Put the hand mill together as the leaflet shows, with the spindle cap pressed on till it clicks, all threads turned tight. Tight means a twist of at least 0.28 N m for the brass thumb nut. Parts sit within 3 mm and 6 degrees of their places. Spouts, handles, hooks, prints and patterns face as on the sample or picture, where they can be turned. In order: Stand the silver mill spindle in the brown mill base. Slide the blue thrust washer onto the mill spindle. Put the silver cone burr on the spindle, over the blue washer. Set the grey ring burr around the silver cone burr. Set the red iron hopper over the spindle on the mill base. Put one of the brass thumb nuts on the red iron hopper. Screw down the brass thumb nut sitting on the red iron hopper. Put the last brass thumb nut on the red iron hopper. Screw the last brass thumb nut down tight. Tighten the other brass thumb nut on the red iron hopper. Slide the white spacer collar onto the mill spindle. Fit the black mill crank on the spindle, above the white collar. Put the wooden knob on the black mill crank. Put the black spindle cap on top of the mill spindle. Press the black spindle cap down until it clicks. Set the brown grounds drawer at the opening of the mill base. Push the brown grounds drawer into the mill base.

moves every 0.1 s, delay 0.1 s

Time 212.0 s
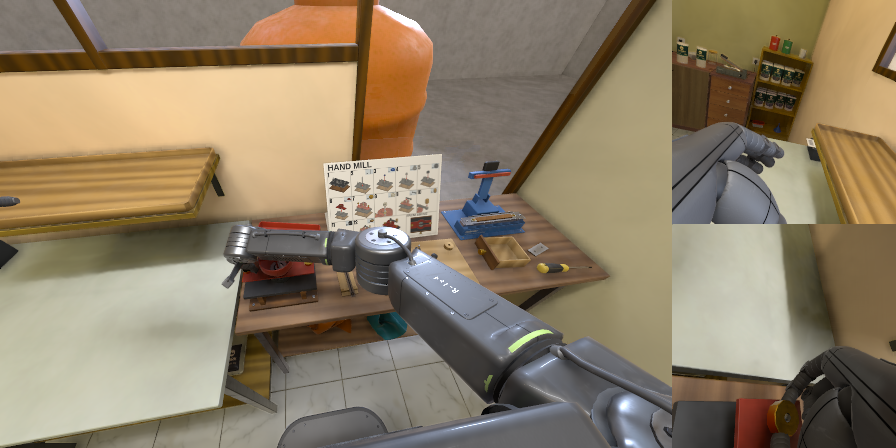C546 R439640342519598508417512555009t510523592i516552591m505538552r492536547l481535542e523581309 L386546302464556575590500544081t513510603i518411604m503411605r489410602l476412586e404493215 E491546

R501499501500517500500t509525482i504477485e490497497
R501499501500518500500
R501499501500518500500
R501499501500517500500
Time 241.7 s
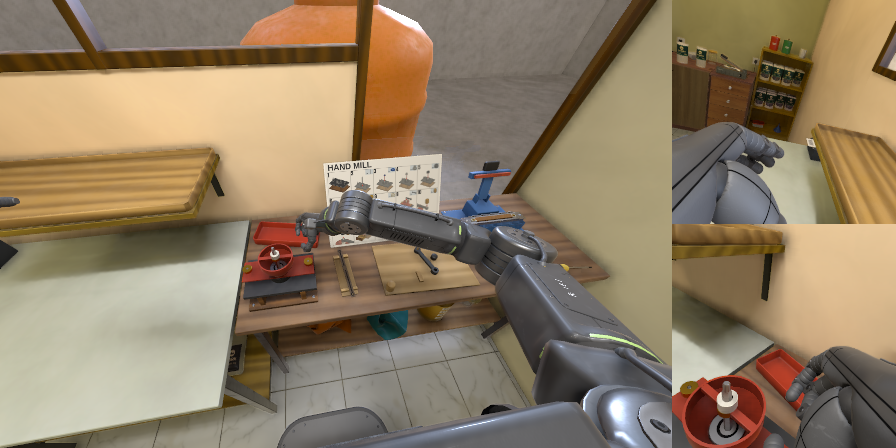C546 R479612344454586479460501592019t514517591i514561591m505536562r491534555l482533549e581582310 L386546301464556575590500544081t513510603i518411604m503411605r489410602l476412586e404493214 E491546

B496472524
B495458536
B494447546
B494440551
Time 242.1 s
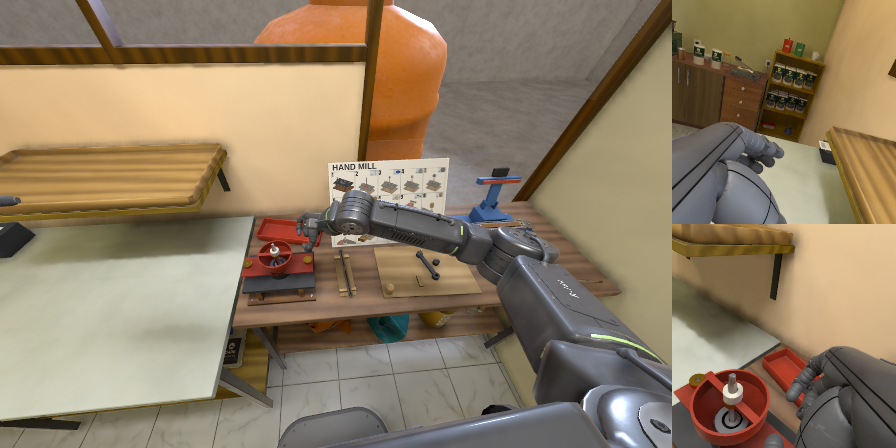C546 R480611344454587479460501592019t514517591i514561591m505536562r491534555l482533549e583582310 L387546301464556575590500544081t513510603i518411604m503411605r489410602l476412586e406492215 E491546

B494437554
B494439553
B494444549
B495453541
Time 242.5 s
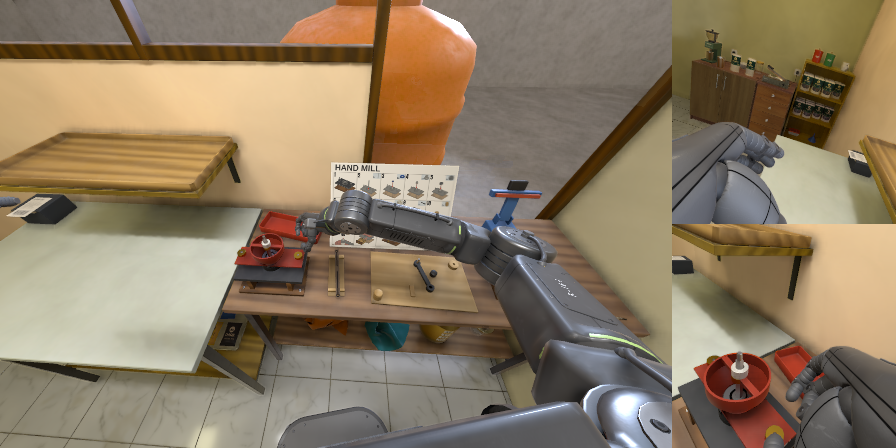C546 R479612344454586479460501591019t514517591i514561591m505536562r491534555l482533549e580582310 L386546302464556575590500544081t513510603i518411604m503411605r489410602l476412586e403493215 E491546

B496465530
B498480518
hold
hold
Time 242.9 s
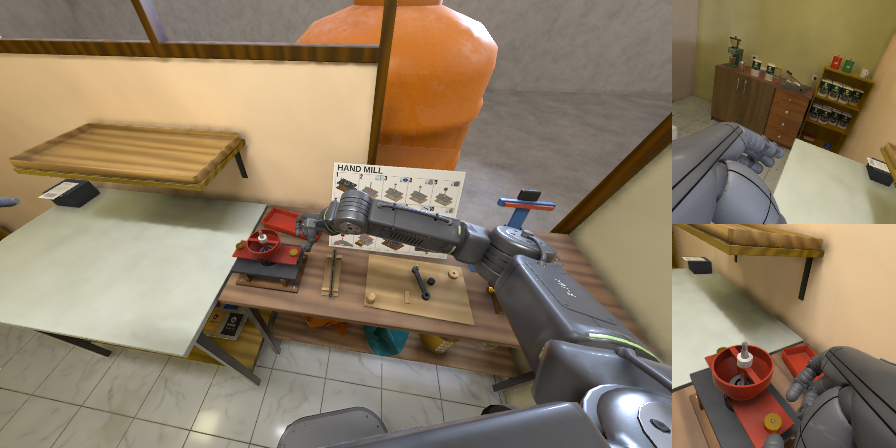C546 R478611344454586479460501592019t514517591i514561591m505536562r491534555l482533549e579582310 L385546302463556575590501544081t513510603i518411604m503411605r489410602l476412586e402493215 E491546

hold
hold
hold
hold
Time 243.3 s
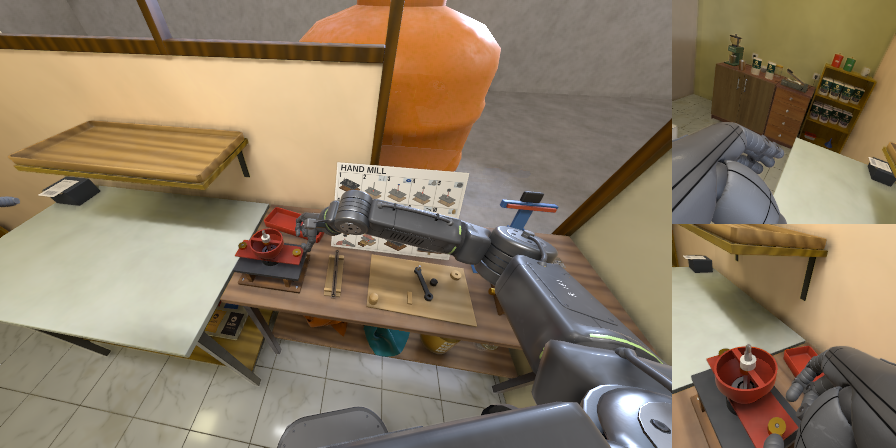C546 R479612344455587479460501592019t514517591i514561591m505536562r491534555l482533549e582582310 L386547301464556575590500544081t513510603i518411604m503411605r489410602l476412586e405493214 E491546

hold
hold
hold
hold
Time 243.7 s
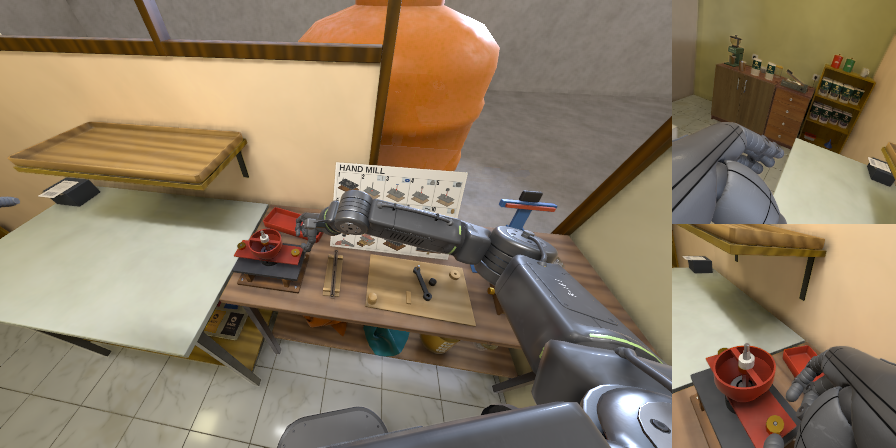C546 R479612344454586479460501592019t514517591i514561591m505536562r491534555l482533549e581582310 L386546302464556575590500544081t513510603i518411604m503411605r489410602l476412586e404493214 E491546

hold
hold
Ri500501501
Rt500496505i500506507m500500508
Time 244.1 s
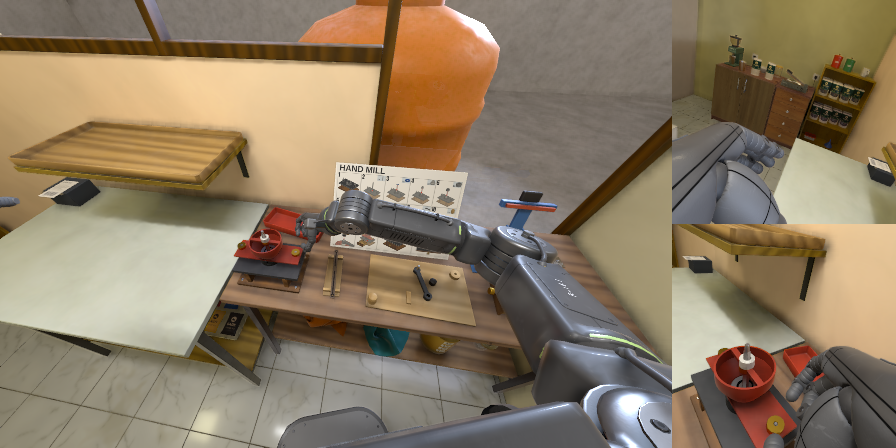C546 R479612344454586479460501592019t514517591i514561591m505536562r491534555l482533549e581582310 L386546301464556575590500544081t513510603i518411604m503411605r489410602l476412586e404493214 E491546

Rt500487512i501516513m499509526
Rt501478512i503523511m499532539
Rt501477507i504520505m500546534
Rt499484501i503510500
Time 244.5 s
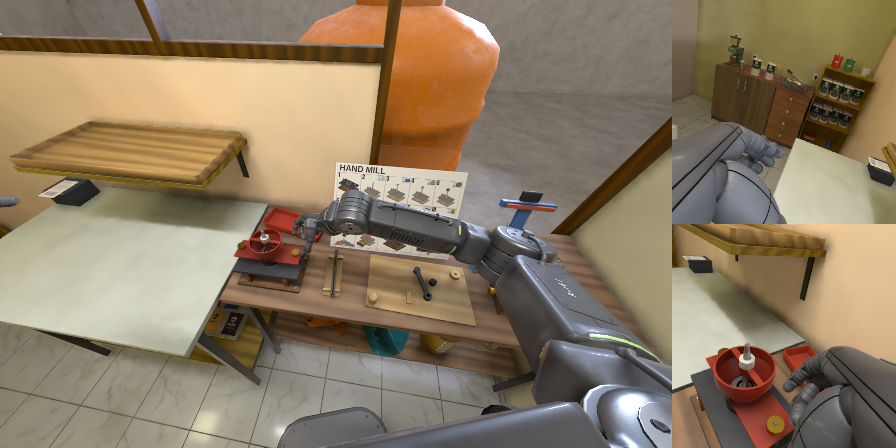C546 R479612344454586479460501592064t514497604i516586605m504563602r491534555l482533549e581582310 L386546301464556575590500544081t513510603i518411604m503411605r489410602l476412586e404493214 E491546

Ri504504500m501525503
Rm501513499
Rt499499500
hold
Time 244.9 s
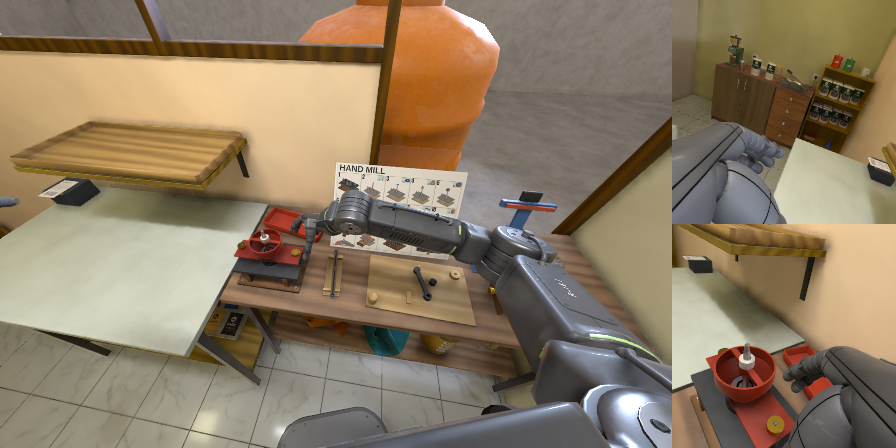C546 R479612344454586479460501592081t513489603i520589604m505589605r491534555l482533549e581582310 L386546301464556575590500544081t513510603i518411604m503411605r489410602l476412586e404493214 E491546

hold
hold
R508502499501498500500t500505501i500491501m500495500
R516506500502495499500t500510501i500486501m500489500
R532513501504489498500t500511501i500486501m500488500
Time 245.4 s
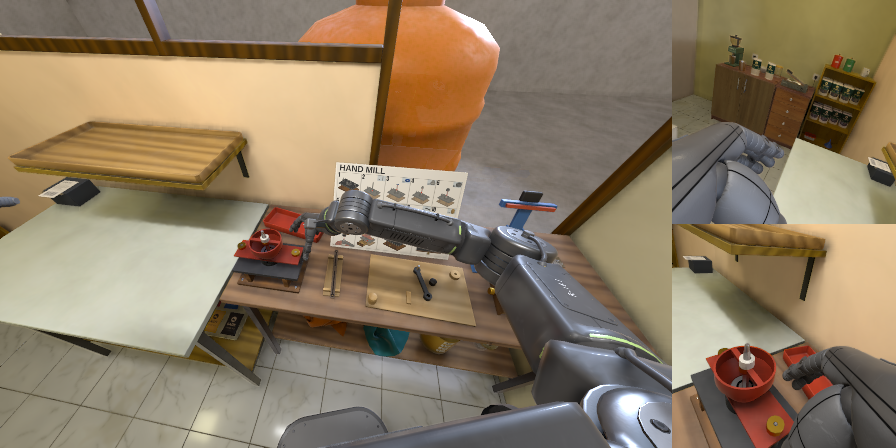C546 R480612344455587479459501591081t513492604i520584605m505587605r491534555l482533549e583582309 L386546301464556575590500544081t513510603i518411604m503411605r489410602l476412586e404493214 E491546

R546518502505484497500t500513500i500488500m500488500
R557523503507479496500t500512500i500488500m500488500
R563525503508477496500t500512500i500489500m500488500
R566527504508476496500t500513500i500489500m500488500
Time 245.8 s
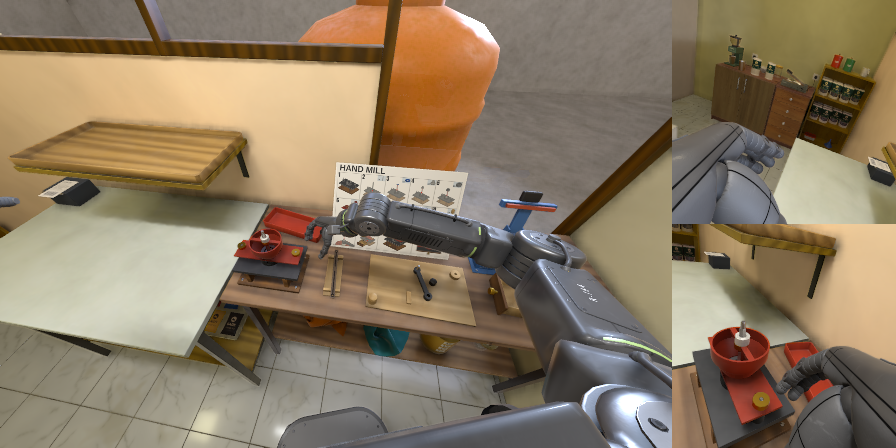C546 R491617345460589477447498585053t513505604i520569605m505573605r491534555l482533549e591581306 L386546301464556575590500544081t513510603i518411604m503411605r489410602l476412586e404493214 E491546

R566527504508476496500t500511500i500495500m500490500
R565526504509476496500t500503500i500496500m500495500
R565526503509475495500t500503500m500497500
R564526503509475495500t500502500i500497500m500498500
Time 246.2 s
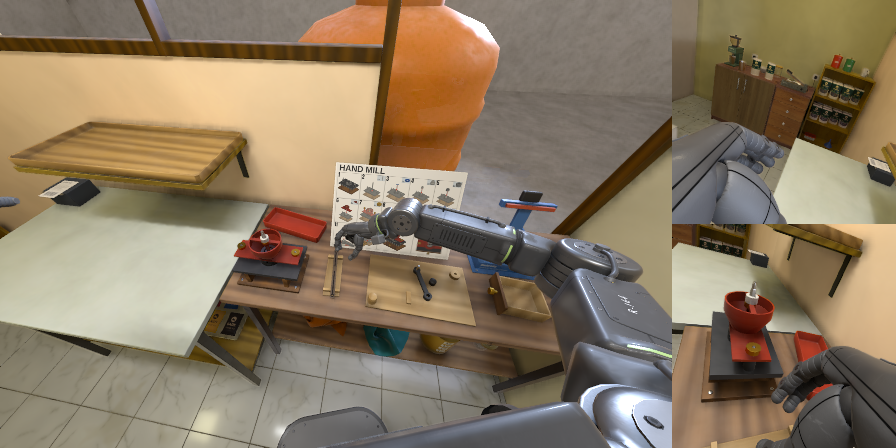C546 R511625346470592476427494568030t513518605i520560605m505561605r491534555l482533549e602578298 L386546302464556575590500544081t513510603i518411604m503411605r489410602l476412586e404493215 E491546

R564526503509475495500t501512497i499493498m500494498r500500498l501500499
R564526503509475495500t500502500i500499500m500499500r500499500l500500501
R564527502509475495500t500499500i500502500r500500501e509501490
R564526502509475495500
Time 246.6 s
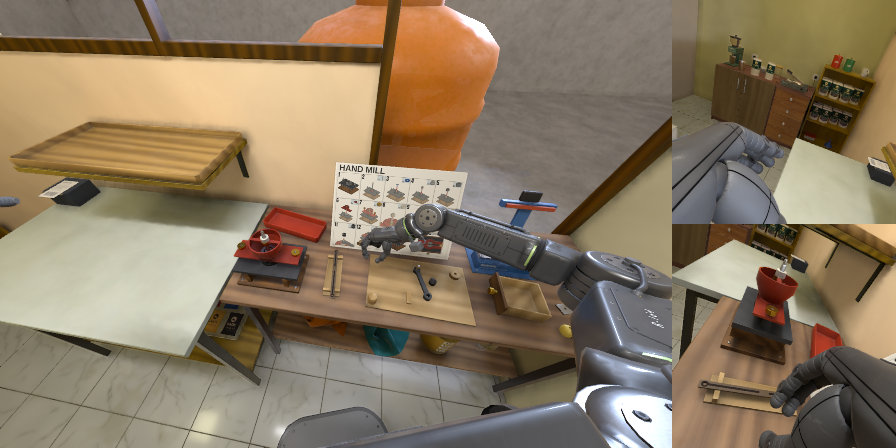C546 R534635348482596479410493544020t513523604i519556605m505557605r491534555l482533549e608579292 L386546302464556575590500544081t513510603i518411604m503411605r489410602l476412586e404493215 E491546

R564527502509475495500
R565527502508475495500
R565527502508475495500
R564526502508475495500
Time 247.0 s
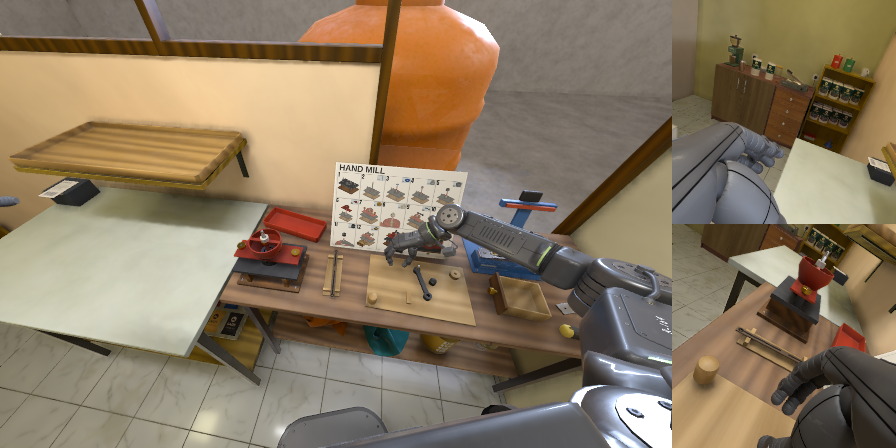C546 R551642349491598484402494521026t513520604i520559605m505558605r491534556l482533550e610579290 L386546302464556575590500544081t513510603i518411604m503411605r489410602l476412586e404493215 E491546

R561526502508477495500
R551521501507481496500
R538516501505486497500
R522509500
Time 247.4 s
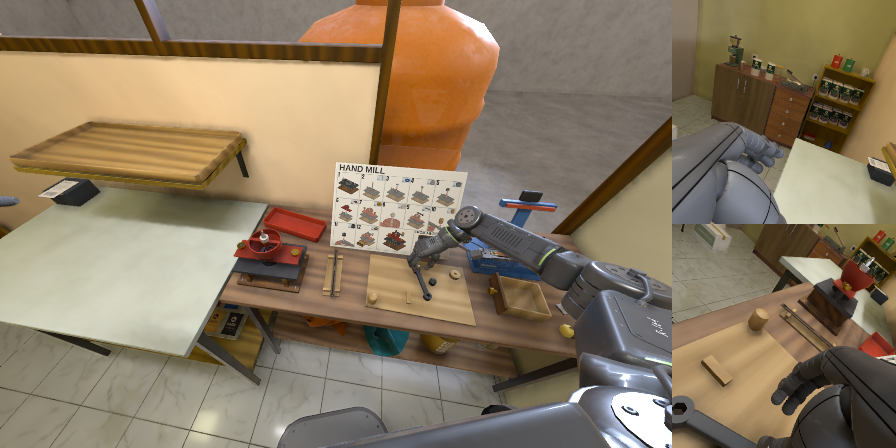C546 R571650350498600490400498497026t513520604i520559605m505558605r491534556l482533550e608581290 L386546302464556575590500544081t513510603i518411604m503411605r489410602l476412586e404493214 E491546

R511504500
R504501499501498499500
hold
hold
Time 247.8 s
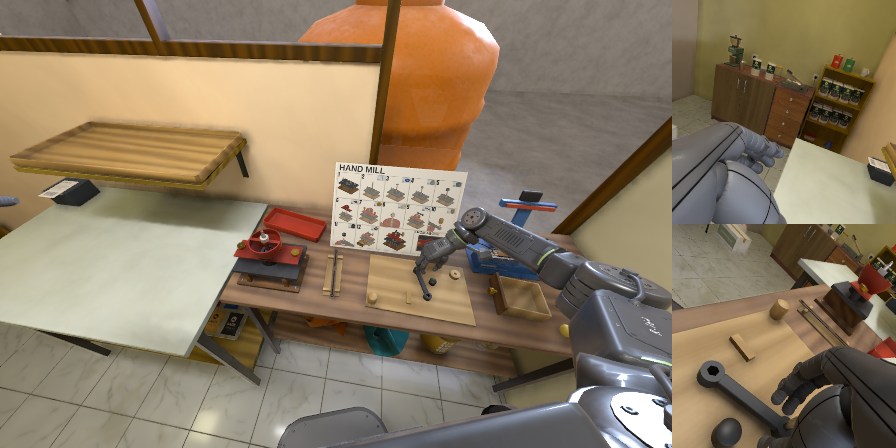C546 R577653350500600493401499490026t513520604i520559605m505558605r491534556l482533550e607582291 L386546302464556575590500544081t513510603i518411604m503411605r489410602l476412586e404493214 E491546

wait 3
R499499499
R498499499
hold
hold
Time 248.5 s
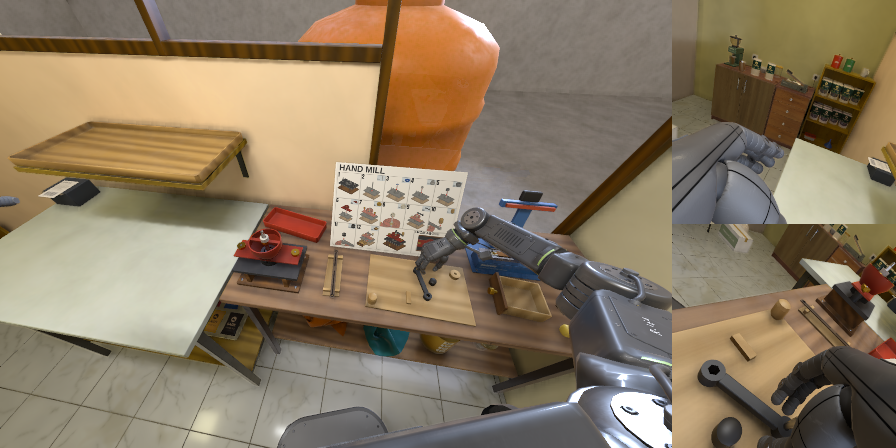C546 R576653350500600493401500489026t513520604i520559605m505558605r491534556l482533550e607582291 L386546302464556575590500544081t513510603i518411604m503411605r489410602l476412586e404493215 E491546

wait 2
R498501498
R495503496
R489507492
R485511489e501502497
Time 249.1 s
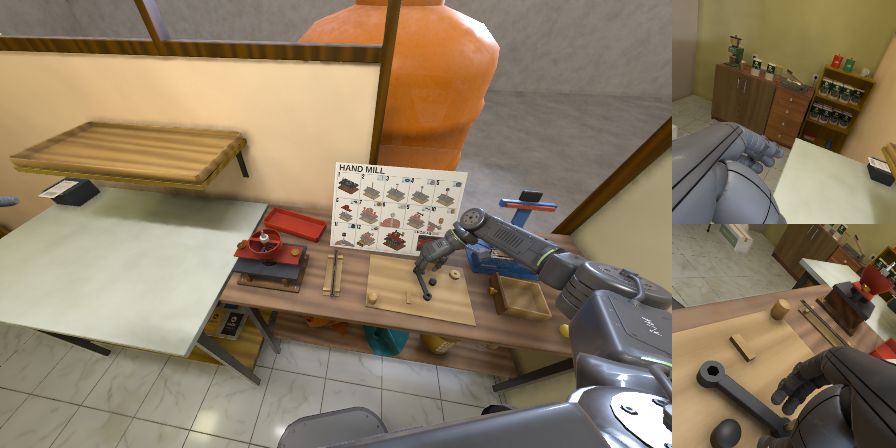C546 R576653350500600493401500489026t513520604i520559605m505558605r491534556l482533550e607582291 L386546302464556575590500544081t513510603i518411604m503411605r489410602l476412586e404493215 E491546

R485516489500501499500e499503498
R489518491
R493517494
R496514496500500500500
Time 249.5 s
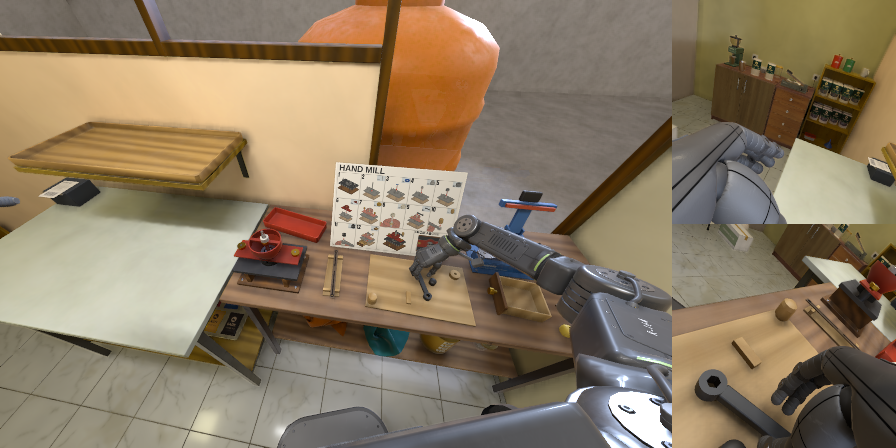C546 R572658347501600493401500490026t513520604i520559605m505558605r491534556l482533550e607584290 L386546302464556575590500544081t513510603i518411604m503411605r489410602l476412586e404493215 E491546

R498509498
hold
hold
hold
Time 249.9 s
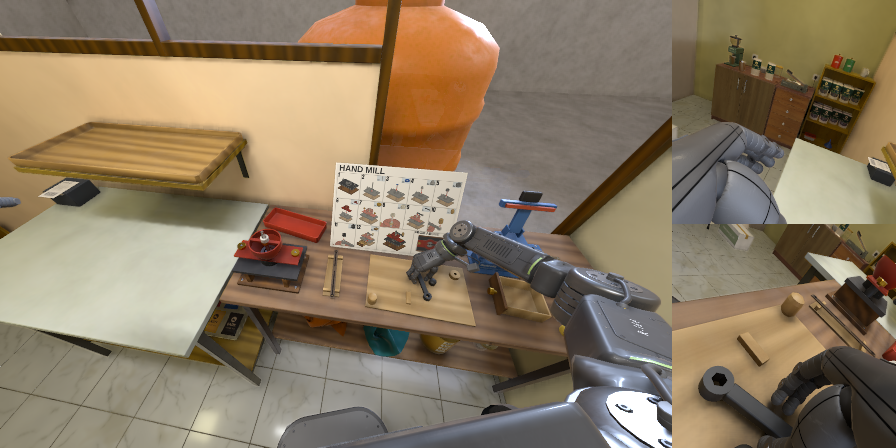C546 R571662346501600493401500490026t513520604i520559605m505558605r491534556l482533550e606586290 L386546302464556575590500544081t513510603i518411604m503411605r489410602l476412586e404493215 E491546

R500499499
hold
Rt500502500i500498500m500497500
Rt500504500i500496500m500495500
Rm500495500
Rt500504500i500496500m500495500
Rt500503500i500496500m500495500
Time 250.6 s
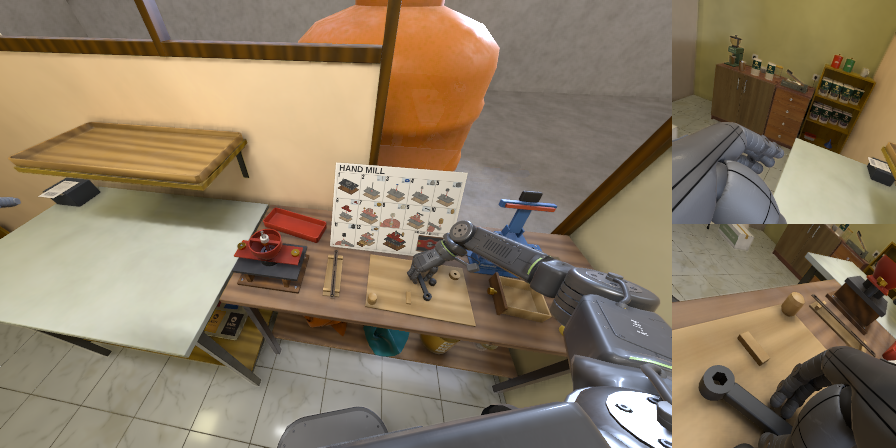C546 R571662346501600493401500490019t513523604i520555605m505554605r491534556l482533550e606586290 L386546302464556575590500544081t513510603i518411604m503411605r489410602l476412586e404493215 E491546

Rt500503500i500496500m500495500
Rt500503500i500496500m500495500
Rt500499500i500496500m500499500
Ri500496500
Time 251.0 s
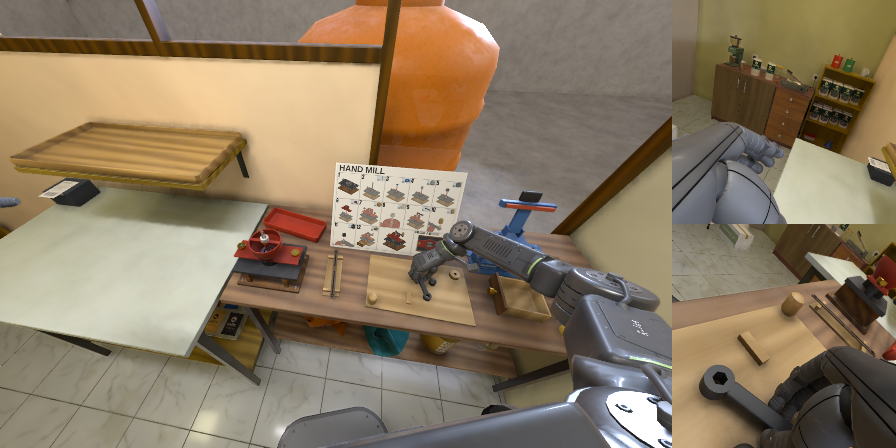C546 R571662346501600493401500490012t513525604i520551605m505550606r491534556l482533550e606586290 L386546302464556575590500544081t513510603i518411604m503411605r489410602l476412586e404493215 E491546

Ri500495500
Rt500502500i500499500m500498499
Rt501511498i499497499m500495498r500500499l501500499
Rt502519494i499494497m499492496r500500497l501500498
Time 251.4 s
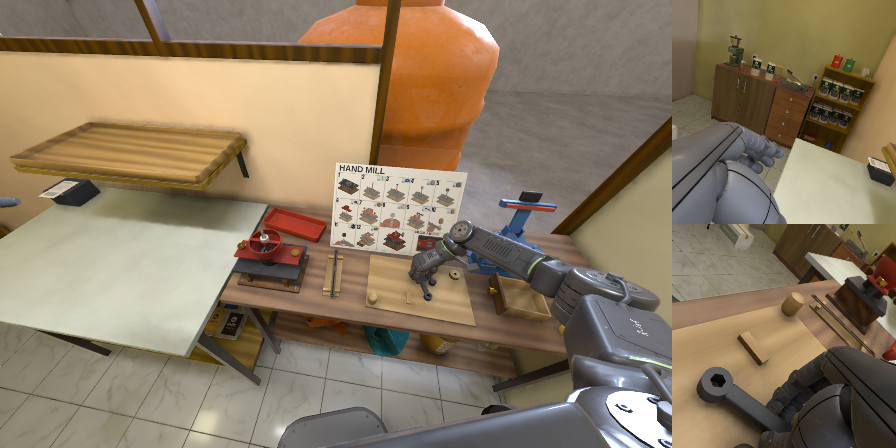C546 R571662346501600493401500490012t513523604i520548606m505549605r491534556l482533550e606586290 L386546302464556575590500544081t513510603i518411604m503411605r489410602l476412586e404493215 E491546

Rt502522492i498491496m499490495
Rl501500498
Ri498489496m499489495r500500498l500500498
Rr500500498
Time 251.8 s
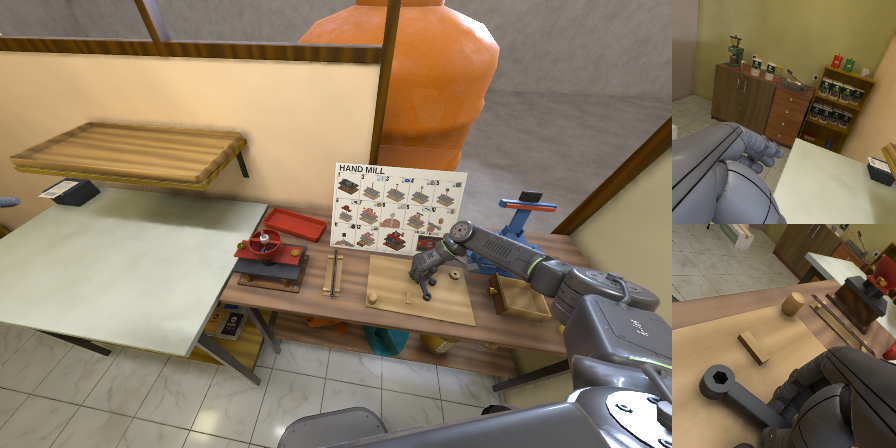C546 R571662346501600493401500490009t513527604i520548605m505548605r492534553l482533548e606586290 L386546302464556575590500544081t513510603i518411604m503411605r489410602l476412586e404493215 E491546

Rr500500498l500500498
hold
Rr500500498l500501498
hold
R500498499
R499492499r500501498l500501498
R496485500500501500500
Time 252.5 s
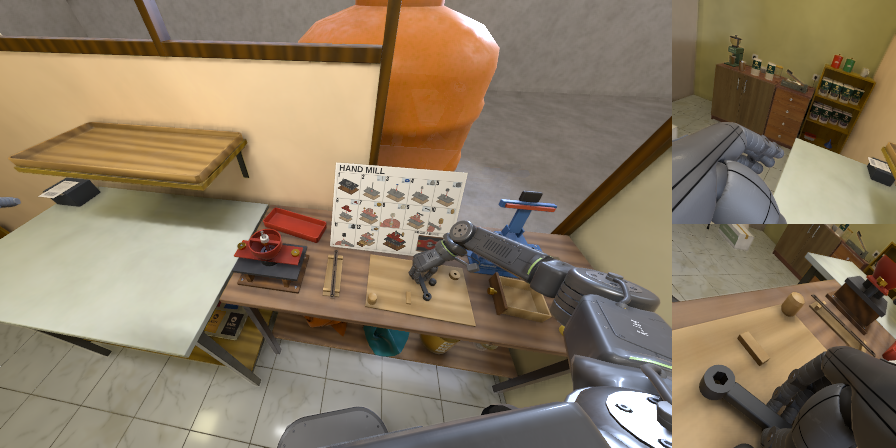C546 R571662346501600493401500490008t513526604i520547605m504548605r492534550l482534545e606585290 L386546302464556575590500544081t513510603i518411604m503411605r489410602l476412586e404493215 E491546

R483476503500503500500
R467470506500505500500
R451467509500508500500r500501499
R440468511500510500500
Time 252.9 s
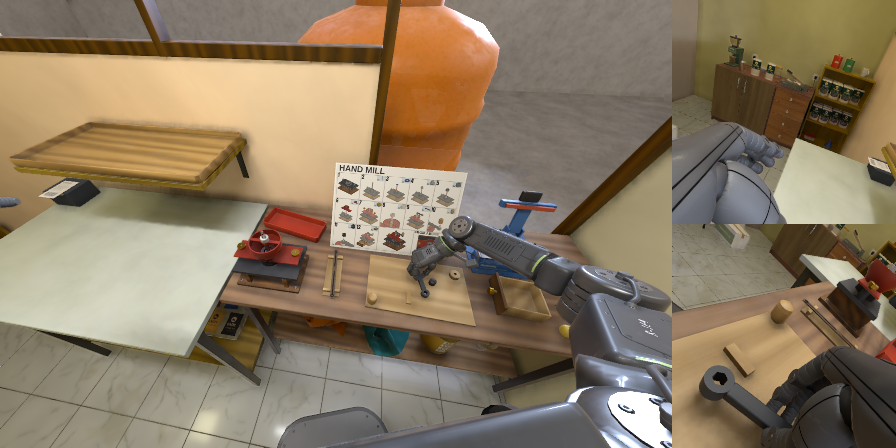C546 R567656347501600493400500492008t513526604i520548605m504548605r492535548l482535543e607583290 L386546302464556575590500544081t513510603i518411604m503411605r489410602l476412586e404493215 E491546

R435469513500511500500e487495517
R432470513500511501500e483495521
R432470513500511501500
R431469513500511501500
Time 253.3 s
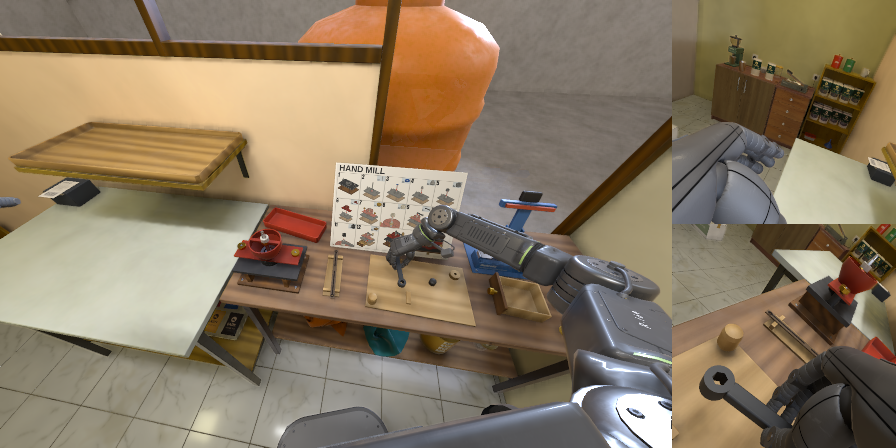C546 R548647351501600493400501503008t513526604i520548605m504548605r492535547l482535543e604582294 L386546302464556575590500544081t513510603i518411604m503411605r489410602l476412586e404493215 E491546

R432469513500512501500
R432470513500512500500
R432470513500512500500
R432470513501512500500
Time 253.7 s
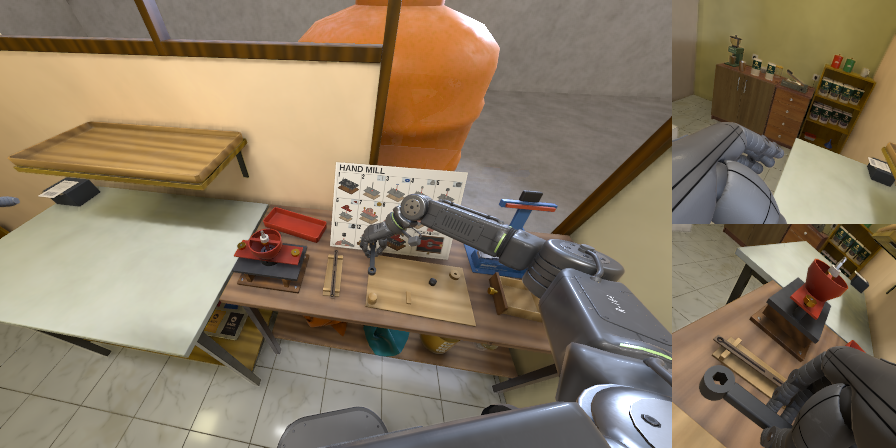C546 R527637356500600492401501515008t513526604i520548605m504548605r492535547l482535543e597580302 L386546301464556575590500544081t513510603i518411604m503411605r489410602l476412586e404492214 E491546

R432470514501512501500e459490527
R432470513501511501500
R433470513500511501500
R433470513500511500500
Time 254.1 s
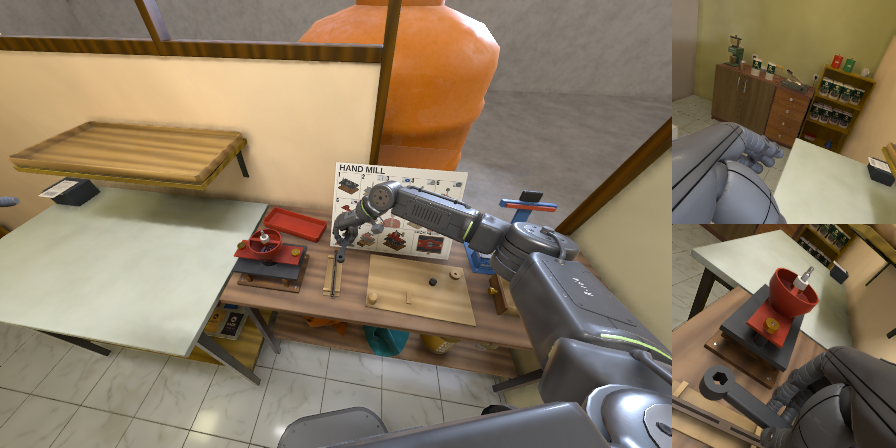C546 R506629360499600492404501527008t513526604i520548605m504548605r492535547l482535543e585578310 L386546301464556575590500544081t513510603i518411604m503411605r489410602l476412586e404492214 E491546

R433469513500512500500t501520492i497489495r500501500
R433470513501512500500
R432470513501512500500
R433470513501511500500
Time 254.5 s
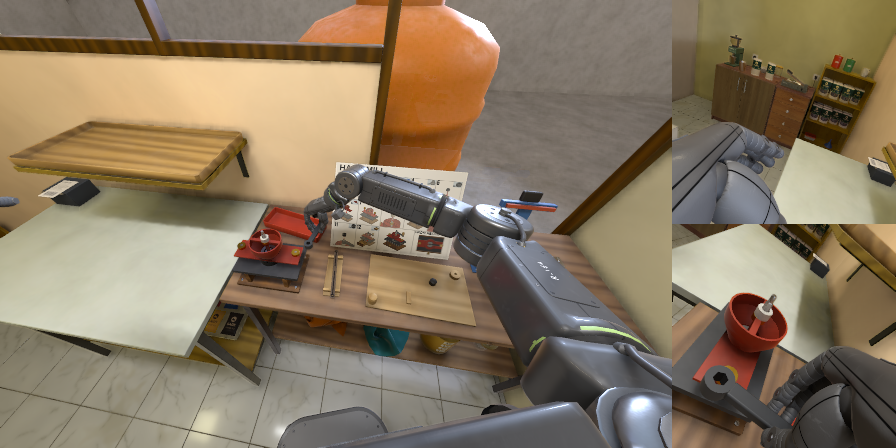C546 R483618365498600492408501540008t512526604i519547605m504547605r492536547l482535543e564573318 L386546301464556575590500544081t513510603i518411604m503411605r489410602l476412586e404492214 E491546

R435473513501511500500e432479506
R440479511500510501500e434481501
R455491508501508501500
R472502505
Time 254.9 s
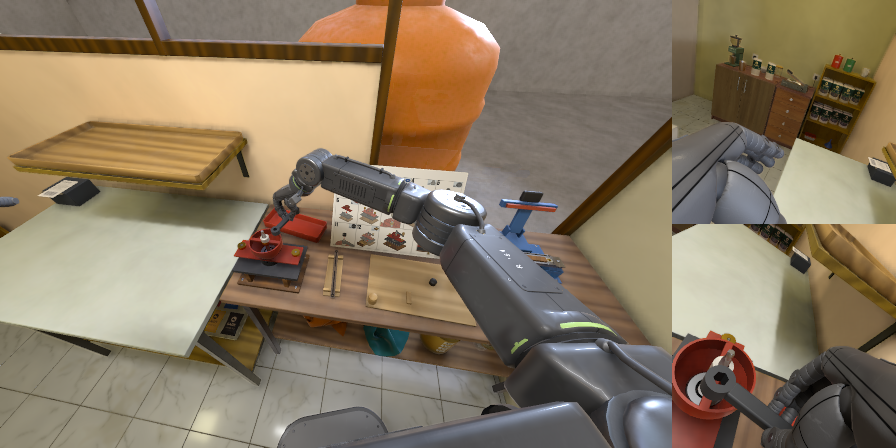C546 R465612369497600492413501549008t512526604i519547605m504547605r492536547l482535543e548568319 L386546301464556575590500544081t513510603i518411604m503411605r489410602l476412586e404492214 E491546

R487507502501503500500
hold
hold
hold
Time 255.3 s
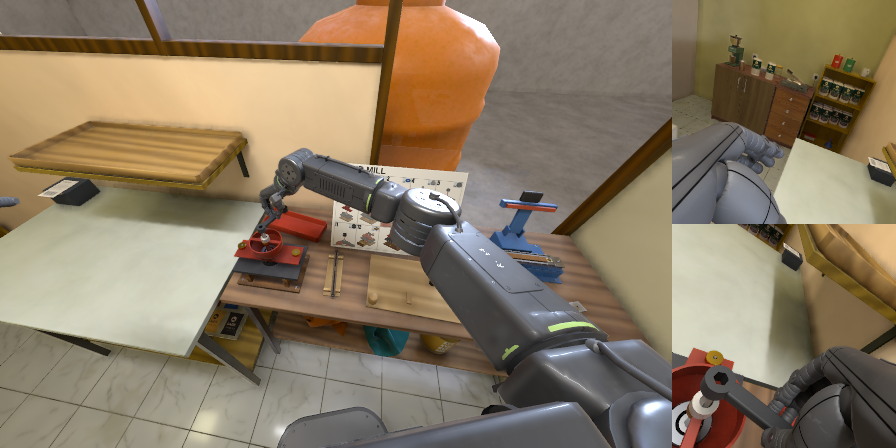C546 R458612370497600493415501553008t512526604i519547605m504547605r492536547l482535543e540567318 L386546301464556575590500544081t513510603i518411604m503411605r489410602l476412586e405492214 E491546

hold
hold
Rt500520493
R502499499
R503499499
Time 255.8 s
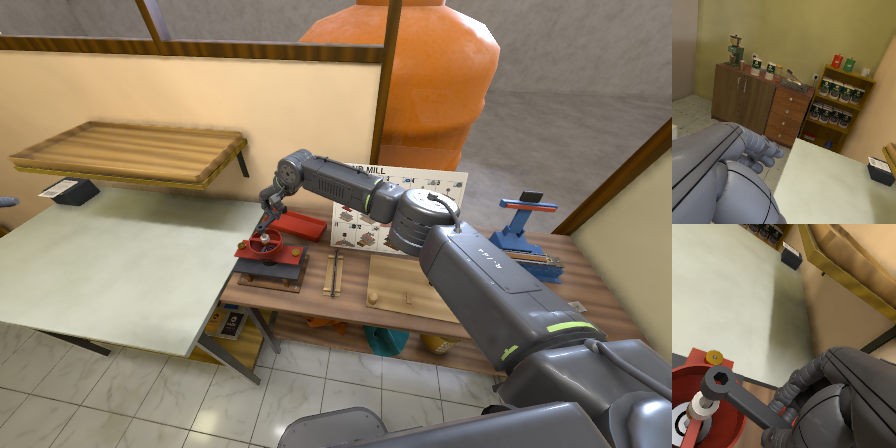C546 R457613371497600493415501553008t512526604i519547605m504547605r492536547l482535543e539567318 L386546301464556575590500544081t513510603i518411604m503411605r489410602l476412586e405492214 E491546

R504499499
hold
hold
hold
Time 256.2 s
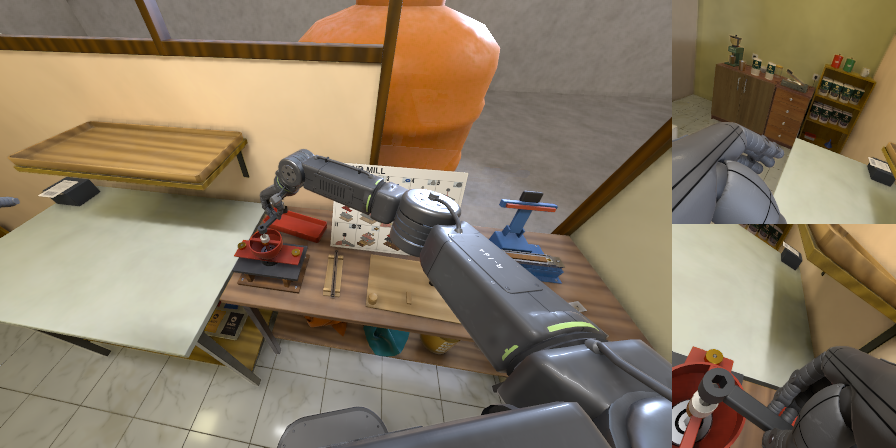C546 R458613371497600493415501553009t511526604i519547605m504547605r492536547l482535543e540568318 L386546301464556575590500544081t513510603i518411604m503411605r489410602l476412586e404492214 E491546

hold
R500499499500501499500
R499500499500503497500
R498501500
R499503500500503497500t502521492i499490496
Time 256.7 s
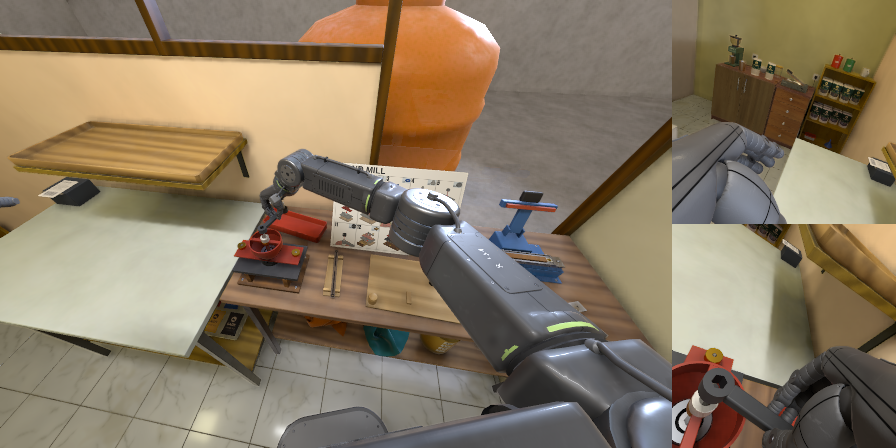C546 R458613371499600493416503555009t511526604i519547605m504547605r492536547l482535543e539567318 L386546301464556575590500544081t513510603i518411604m503411605r489410602l476412586e404493214 E491546

R499504499
R500505499
R501506499500500500500
R502506499
